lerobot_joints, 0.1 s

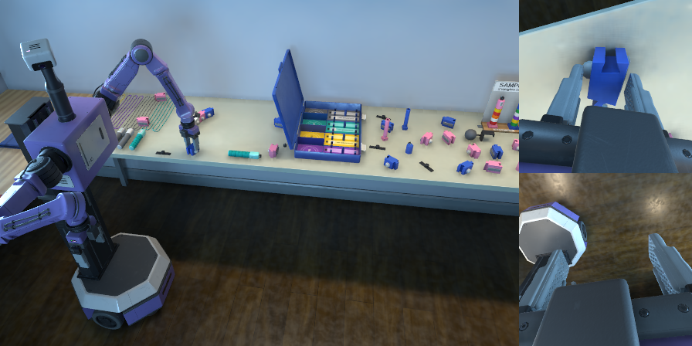R joints 103 103 96 117 43 139 142, 350 -481 250, 0 0 -100, 0 -100 0, 94. L joints 144 17 -17 122 -5 -22 -123, 387 378 44, 1 0 -100, -91 42 -1, 49. Torso joints 689. Base. Camera 1096 -1232 1298, -17 74 -65, 98 18 -5
{"right_j1.pos": 103.4, "right_j2.pos": 102.5, "right_j3.pos": 96.1, "right_j4.pos": 116.7, "right_j5.pos": 43.1, "right_j6.pos": 138.9, "right_j7.pos": 141.9, "right_grip.pos": 100, "left_j1.pos": 144.0, "left_j2.pos": 17.5, "left_j3.pos": -16.8, "left_j4.pos": 121.8, "left_j5.pos": -5.1, "left_j6.pos": -21.8, "left_j7.pos": -123.2, "left_grip.pos": 53, "t1.pos": 688.5, "forward.pos": 0.0, "left.pos": 0.0, "turn_left.pos": 0.0}

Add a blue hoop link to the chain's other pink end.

{"right_j1.pos": 103.4, "right_j2.pos": 102.5, "right_j3.pos": 96.1, "right_j4.pos": 116.7, "right_j5.pos": 43.1, "right_j6.pos": 138.9, "right_j7.pos": 141.9, "right_grip.pos": 100, "left_j1.pos": 143.6, "left_j2.pos": 17.2, "left_j3.pos": -16.6, "left_j4.pos": 121.4, "left_j5.pos": -4.9, "left_j6.pos": -22.5, "left_j7.pos": -122.8, "left_grip.pos": 13, "t1.pos": 688.5, "forward.pos": -0.1, "left.pos": 0.0, "turn_left.pos": 0.0}
